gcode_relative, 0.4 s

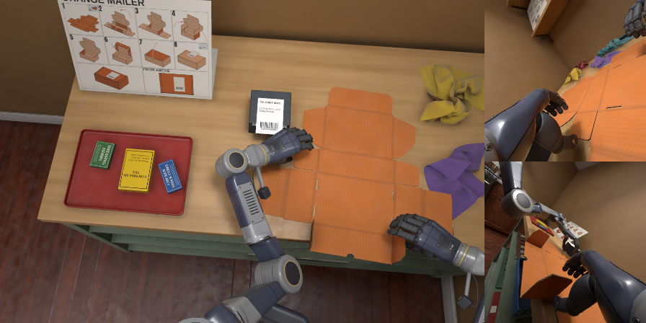R 499 -163 916, 12 52 -85, 18 83 53, 52, tips 15 13 124, 21 81 125, 4 80 125, -12 81 122, -28 83 109. L 633 162 908, 39 -36 -85, -63 57 -53, 52, tips 15 -13 124, 21 -80 125, 4 -80 125, -12 -81 122, -27 -83 110. Base. Camera 191 168 1941, 32 12 -94, 37 -93 1

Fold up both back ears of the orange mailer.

T1 G91 G1 X-4.0 Y0.2 Z-1.8 A0.1 B-0.2 C0.5 S52.4
T2 G91 G1 X0.0 Y0.1 Z0.1 A0.0 B0.0 C0.0 S52.0
